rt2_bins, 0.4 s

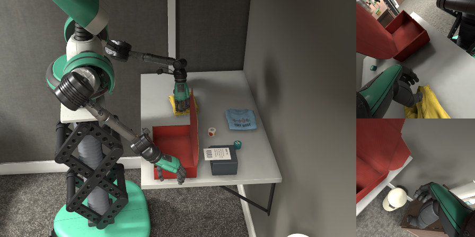R 286 -458 159, 0 0 -100, 100 -10 0, 50, tips 15 14 125, 21 79 125, 4 79 125, -13 80 121, -28 82 109. L 428 132 66, 2 26 -97, 10 96 26, 28, tips 15 -25 124, 21 -69 125, 4 -69 125, -12 -69 122, -27 -71 109. Base. Camera 87 -1654 1381, 15 78 -61, 98 -19 0

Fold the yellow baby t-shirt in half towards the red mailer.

0 128 128 128 128 128 128 121 128 128 128 128 128 128 128 128 128 128 128 128 128 128 128 134 135 140 110 130 128 180 128 128 128 128 128 128 128 128 128 128 128 128 128 128 128 128 128 128
